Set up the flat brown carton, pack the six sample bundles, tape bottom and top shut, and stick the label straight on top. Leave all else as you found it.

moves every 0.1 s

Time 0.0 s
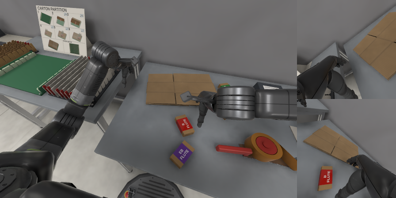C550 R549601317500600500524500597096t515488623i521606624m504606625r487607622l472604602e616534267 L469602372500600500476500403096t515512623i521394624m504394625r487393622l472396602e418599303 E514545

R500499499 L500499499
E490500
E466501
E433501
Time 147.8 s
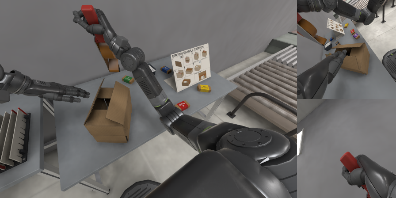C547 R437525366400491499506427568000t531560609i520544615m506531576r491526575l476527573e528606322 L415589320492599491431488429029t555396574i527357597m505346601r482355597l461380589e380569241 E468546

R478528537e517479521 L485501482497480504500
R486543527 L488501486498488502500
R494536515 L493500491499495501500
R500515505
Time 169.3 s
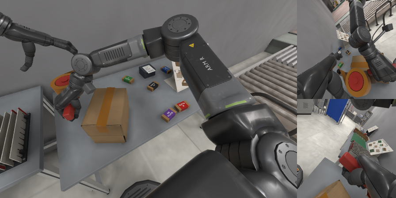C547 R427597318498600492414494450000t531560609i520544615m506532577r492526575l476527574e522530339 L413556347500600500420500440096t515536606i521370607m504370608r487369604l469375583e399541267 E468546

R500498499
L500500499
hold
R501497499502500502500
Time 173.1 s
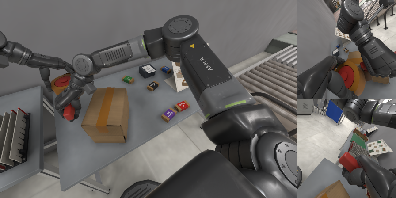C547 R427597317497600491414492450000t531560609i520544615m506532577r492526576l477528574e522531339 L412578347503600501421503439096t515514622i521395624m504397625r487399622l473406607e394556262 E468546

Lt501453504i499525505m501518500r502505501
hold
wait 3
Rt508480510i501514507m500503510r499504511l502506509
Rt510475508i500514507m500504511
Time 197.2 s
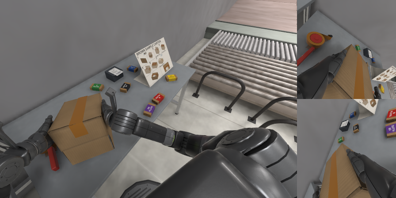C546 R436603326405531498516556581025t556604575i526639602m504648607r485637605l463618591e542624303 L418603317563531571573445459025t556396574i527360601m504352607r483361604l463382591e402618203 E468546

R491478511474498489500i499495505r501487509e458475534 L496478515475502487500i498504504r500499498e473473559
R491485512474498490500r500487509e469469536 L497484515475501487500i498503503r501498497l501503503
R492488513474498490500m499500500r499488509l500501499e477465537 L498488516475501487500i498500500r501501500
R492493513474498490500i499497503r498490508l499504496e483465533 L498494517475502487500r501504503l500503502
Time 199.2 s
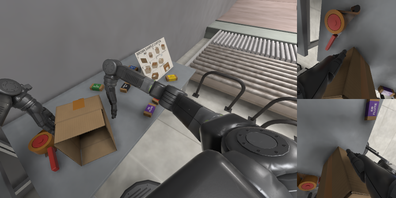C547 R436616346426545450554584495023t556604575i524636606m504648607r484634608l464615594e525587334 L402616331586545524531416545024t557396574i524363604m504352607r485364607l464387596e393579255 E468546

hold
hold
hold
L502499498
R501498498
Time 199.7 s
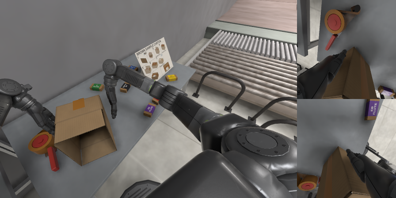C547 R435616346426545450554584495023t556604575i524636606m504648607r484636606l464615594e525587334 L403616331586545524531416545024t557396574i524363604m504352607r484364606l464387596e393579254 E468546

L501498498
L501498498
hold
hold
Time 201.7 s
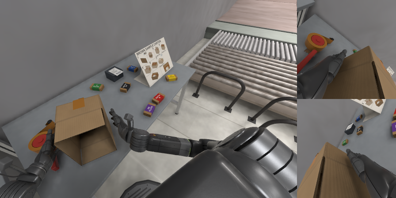C546 R444624325401515500504530595023t556604575i523636605m504648607r484636606l464615594e566626292 L411624309561516578578471445024t557396574i524363604m504352607r484364606l464387596e399611180 E468546

hold
hold
R500501503 L500501503
R500500502 L502501502
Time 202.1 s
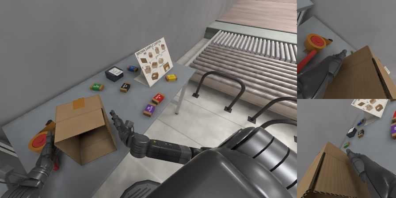C546 R444625324401514502506525597023t556604575i524636605m504648607r484636606l464615594e566627287 L412625308560514578579474444024t557396574i524363604m504352607r484364606l464387596e401612179 E468546

R496500500 L507500504500499500500
R492500498 L511500508
R490501498 L514500510
R489501499499499500500 L514500510
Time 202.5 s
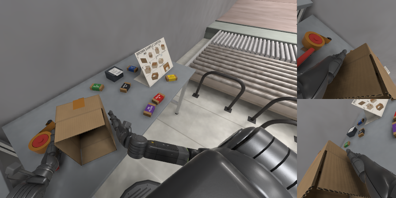C546 R441625323401514502506526596023t556604575i524636605m504648607r484636606l464615594e562628286 L416625311560514579579474444024t557396574i524363604m504352607r484364606l464387596e405616182 E468546

R489500499 L514500510500499500500
R491497500498500499500 L512497510498499498500
R494485503491500496500 L507485509491499495500r499500500
R494472506482499493500i499499501r500498502l500501499e482490536 L503472510484500491500r499502502
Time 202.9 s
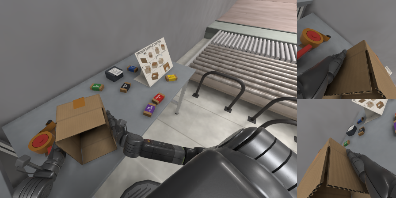C546 R438623324401517502507531595024t556604575i524638603m504648607r484638604l463616593e558628289 L419623315558517579580469448024t557396574i524363604m504352607r484362604l464384593e408619186 E468546

R495470508477498490500r500496504l500502498e476486543 L501470511479501488500i499500500r499504504
R495476509476498489500r500494506l500503497e472485539 L501475513476501487500r499506506
R495481510475498489500i499498502l500504496e469484534 L501480513476501487500r500508507
R496483511475497489500r500492508l500504496e468483531 L501483514476501487500r501509508
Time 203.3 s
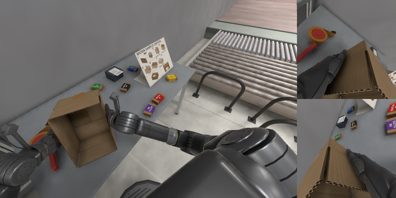C546 R437614328405532494515559579024t556604575i523638603m504648607r484638604l463619591e547622305 L418614318562532572572441464024t557396574i523363604m504352607r483363606l463384594e397613202 E468546

R495486511475497489500i498498502r500489509l500499501e467482527 L501486515476501487500r502509507
R495490512475498489500r500491508l500495505e468482523 L500490516476501487500r503508506
R494495513474498489500r500499501 L500495516477501486500r503504502
R493500513474498490500r500502497 L500500517477501486500r503502501l500502502
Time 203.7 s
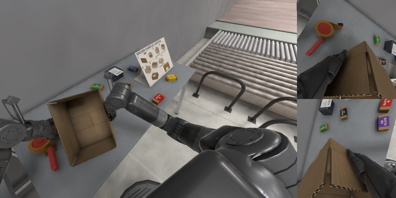C546 R437611333411543482525577558024t556604575i522638603m504648607r483638606l463617592e534615315 L417611323567543560562423486024t557396574i523363604m504352607r484364607l464385594e392606223 E468546

R493507513474498490500i499498502r501505494e480478520 L500507517476501486500r502501500
R493514513475498489500r501505494l500499501e485476521 L499514517476500486500r501503501
R494520513476499490500m501499501r501501498l500499500e487477519 L499521516478499487500r500504503
R494525512477499491500r500495504e487481513 L500526514479499488500r499505504
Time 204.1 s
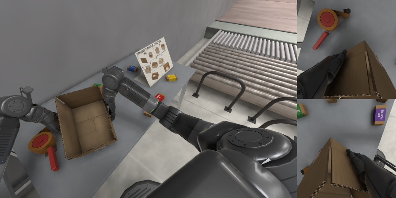C547 R434617339421548462541588525025t556604575i522639602m504649607r484643599l464617592e526605322 L416617330577548542544412519024t557396574i523363604m504352607r485363604l464384593e394599240 E468546

R495529510480500492500r500493506e489483511 L500529512482500489500r498506506
R495530507483500493500r500495505e490483510 L500530511485499491500r498505506
R496531506485500494500m500498501r500496504e489482510 L501531510487499492500r498505506
R496529505488501495500i498497502m500499501r500494506l500501499e486483507 L502529508489499493500r499507506e513485526
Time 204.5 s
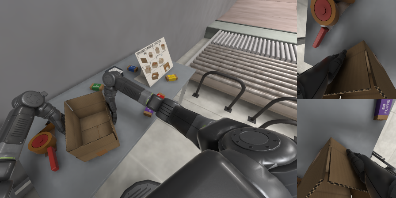C547 R433629342427547450551586505025t556604575i522639602m505648607r484638604l464616593e522598327 L415629333583547531534414538024t557396574i523363604m504352607r483362605l463384594e400593252 E468546

R496523503492501498500r500494506e489491502 L502523505493499495500e508487517
R498515500m500501500r500493507l499501499 L501515502r501501500e503495507
R505506501499501501500i500499501r500492507 L495507497r502500499
R513500504i499500500r500492506l500501499 L489501493501498499500r503499498
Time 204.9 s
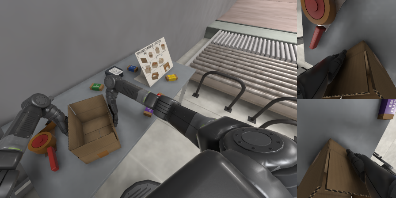C547 R434638345429545446555583498023t556604575i520635606m504648607r484634608l464615594e520595328 L414637334585545526530417546024t557396574i523363604m504352607r483363606l463386595e401590256 E468546

R517498507r500498501 L483499491r503500499
R517498508r500503497 L484498491r500501501
R510498505r500505495 L490497494
R504499501i500501499r500504496
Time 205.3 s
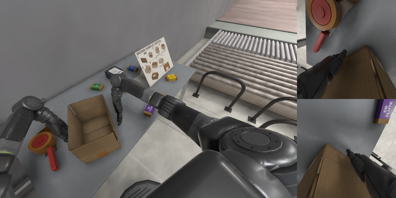C547 R440637348428544446554584497023t556604575i519635606m504649607r484633609l464615594e525596329 L407637331585545528529416546024t557396574i523363604m504352607r485364606l464387596e398590254 E468546

R501499499
L501499499
R504499501501498501500 L499495498502501501500
R517500508506488502500 L490480491510506503500
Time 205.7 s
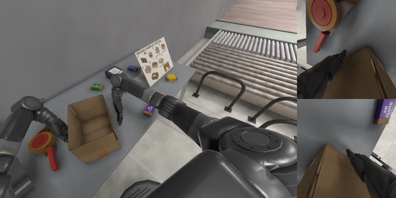C547 R440637348429544446554584498023t556604575i519635606m504649607r483635606l464615594e526596329 L407637331585545528529416545024t557396574i523363604m504352607r484364606l464387596e398590253 E468546

R528501514511478504500 L482466485519512506500
R529501515514472505500 L481463483523515509500
R525501513515471506500 L484467485524516511500
R523500512516470506500 L485469487524516513500
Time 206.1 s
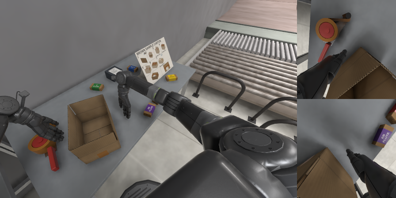C547 R452639354448551431542585532023t556604575i519635606m504649607r483635606l464615594e531594332 L400623325584547525546412511024t557396574i523363604m504352607r484364606l464387596e388592239 E468546

R523500512516470505500 L486469488523516514500
R523500511515470505500 L486468488522516516500
R524501511515471505500 L486469488521515518500e485492471
R523501511515471506500 L487469487521515520500
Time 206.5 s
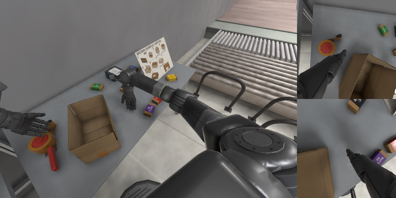C547 R461639358472563427518578560023t556604575i519635606m504649607r483635606l464615594e538591334 L394612321578557523562425475024t557396574i523363604m504352607r484364606l464387596e382590226 E468546

R523500510515470506500 L487468486520515522500
R523500509515470505500e525495503 L487469487518515524500
R523500509515471505500e527495502 L487469487516514525500
R523500509514472506500e527496500 L489470487515513526500
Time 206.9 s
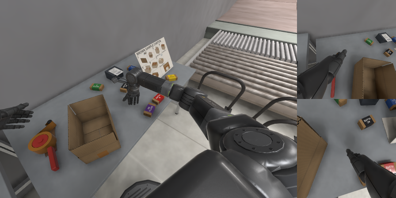C546 R473641364499579438477560577023t556604575i519635606m504649607r483635606l464615594e549589336 L386598315558577527573466441024t557396574i523363604m504352607r484364606l464387596e377586214 E468546

R523501508514472506500 L489470487514513527500
R523500508514472505500 L490471487512512528500
R523501507514473505500 L490472488511512529500
R523501507514473505500 L490472488510511530500
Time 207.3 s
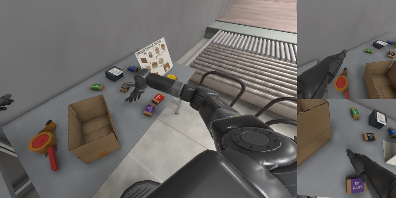C546 R482642368513589456446544572023t556604575i519635606m504649607r483635606l464615594e560588335 L381588310532589533568503427024t557396574i523363604m504352607r484364606l464387596e374581204 E468546

R523501507514473505500 L490472487509510530500
R523500508513474505500 L491473487507510531500
R525501508512476505500 L490473487506509530500
R530502511510481504500 L485467485505506523500
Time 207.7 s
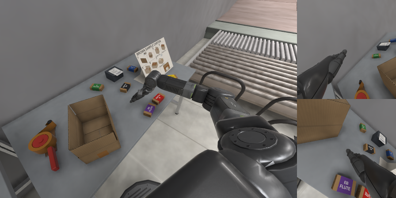C546 R493643373518597484416524549023t556604575i519635606m504649607r483635606l464615594e573587332 L374576305492590543543542420024t557396574i523363604m504352607r484364606l464387596e372576194 E468546

R532503513507487503500 L483464484503504515500
R521501509503494501500 L489475489502502507500
R508500503
L499499499500500500500
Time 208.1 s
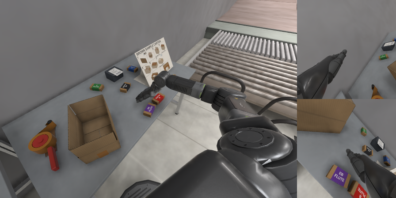C546 R501644377517598492410519540023t556604575i519635606m504649607r483635606l464615594e579585330 L369566301481587546533550420024t557396574i523363604m504352607r484364606l464387596e371570189 E468546

hold
R500499499
hold
Rt510491505i501496503m500497502
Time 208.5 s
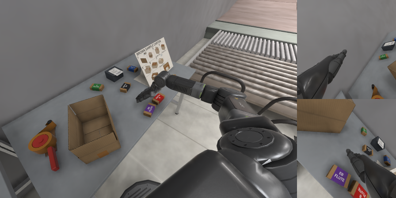C546 R501644377518598492411519540023t556604575i519635606m504648607r483635606l464615594e579585330 L369566301481587546533550420024t557396574i523363604m504352607r484364606l464387596e372570189 E468546

Rt522465522i501487510m500490508r501495504l501500500
Rt512435540i502480514m499475515r502489508l502497503
Rt477412545i502479512m499469513r503482511l505494505
Rt446416530i501485508m500473510r503477511l506492506
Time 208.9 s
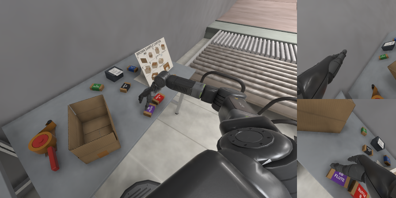C546 R501644377518598492411519540070t561530620i521611622m504620623r486621616l468611597e579585330 L369566301481587546533550420024t557396574i523363604m504352607r484364606l464387596e372570189 E468546

Rm500484504r502484508l505495504
Rt471473499m500490502r501489504l503495504
Rt489488497
Rt492495498m500497500
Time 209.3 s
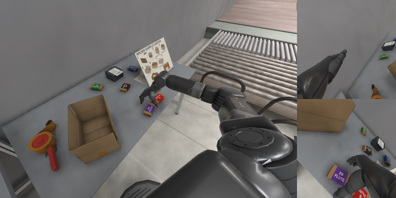C546 R501644377518598492411519540096t520489624i521606624m504607625r487607621l471605602e579585330 L369566301481587546533550420024t557396574i523363604m504352607r484364606l464387596e372570189 E468546

hold
hold
hold
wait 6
R500511500500499500500t500510502i500491502m500496500r500495500l500497502
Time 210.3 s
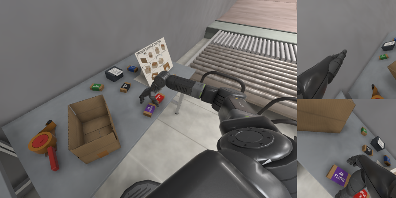C546 R501644377518598492411519540096t515488623i521606624m504606625r487606621l472604602e579585330 L369566301481587546533550420024t557396574i523363604m504352607r484364606l464387596e372570189 E468546

R500523500t500515502i500485502m500490500r500490500l500493504
R501528500500499500500t500516501i500485501m500488500r500488500l500492504
R500524500t500512500i500489500m500488500r500488500l501491504
R500523499t500510500i500490500m500488500r500488500l501491504
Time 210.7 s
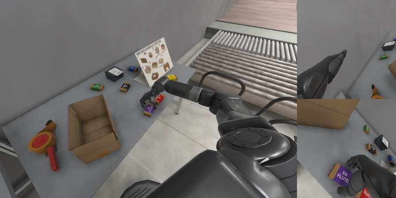C546 R501653377518598492410519539075t515503625i521591626m504596625r487595621l472597606e577589329 L369566301481587546533550420024t557396574i523363604m504352607r484364606l464387596e372570189 E468546

R501520499t500512500i500489500m500488500r500488500l500492503
R501512499t500515500i500489500m500488500r500488500l500489502
Ri500489500m500488500r500488500l500487500
R500500500t500498500i500501500r500488500l500489500
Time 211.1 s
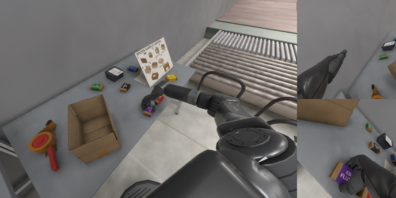C546 R501660377518598492410519539053t515513625i521581626m504582626r487581622l473585610e576591328 L369566301481587546533550420024t557396574i523363604m504352607r484364606l464387596e372570189 E468546

Rt500513498i500494499m500498499r500499500l500497499e500497502
Rt501531493i500488497m500497498r500498499
Rt502545487i499480496m500495498
Rt502540488m501492498r501496499
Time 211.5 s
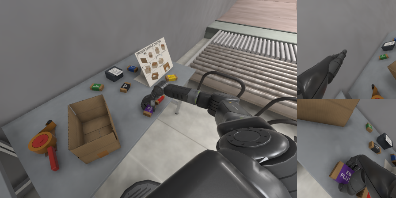C546 R501660377518598492410519539051t516515624i521581625m504581625r487580622l473579609e576590329 L369566301481587546533550420024t557396574i523363604m504352607r484364606l464387596e372570189 E468546

Rt502540488i499475496m501487498l500497500
Ri500475495
Rt501539488
Rl500497500
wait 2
R501485499
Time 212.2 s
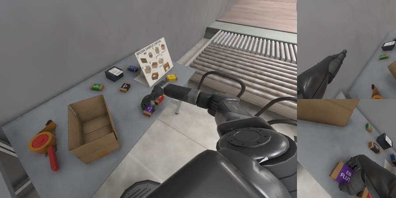C546 R501660377517598493410519539050t516515624i521580625m504580626r487580621l472577609e576590329 L369566301481587546533550420024t557396574i523363604m504352607r484364606l464387596e372570189 E468546

R500469499
R495457499500501501500
R490454496500503501500
R483450494501505500500
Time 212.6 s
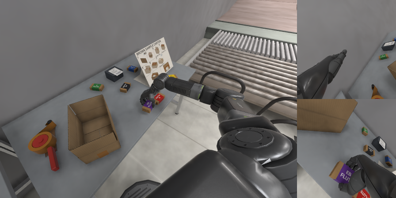C546 R499645377517598492411518541050t516515624i521580625m504580626r488580621l472577609e578585330 L369566301481587546533550420024t557396574i523363604m504352607r484364606l464387596e372570189 E468546

R478450491501507500500
R471451489501509501500
R467453488501510502500
R463458486501511502500
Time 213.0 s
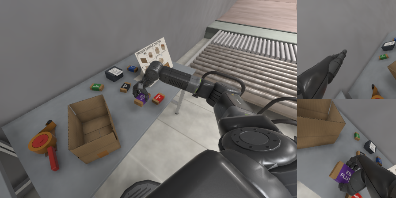C546 R488624372514599492416516552050t516515624i521580625m504580626r488580621l472577609e573582334 L369566301481587546533550420024t557396574i523363604m504352607r484364606l464387596e372570189 E468546

R460461485501511501500
R458466484501511501500t500540488l501498500e462493514
R456469483501511501500
R454473482501512502500
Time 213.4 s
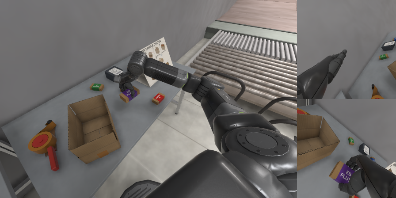C546 R470610366511599492426514566050t516515624i521580625m504580626r488580621l473577609e557579340 L369566301481587546533550420024t557396574i523363604m504352607r484364606l464387596e372570189 E468546

R452476481501512502500
R451481481502512501500
R449485480502513501500
R448490480502514502500
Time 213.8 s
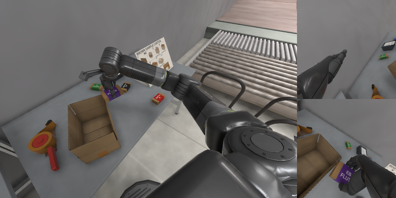C546 R451602359508599492437512577050t516515624i521580625m504580626r488580621l473577609e534577341 L369566301481587546533550420024t557396574i523363604m504352607r484364606l464387596e372570189 E468546

R449494480502514502500
R450503480502513502500
R454510482502510502500e454497483
R473508489502506501500
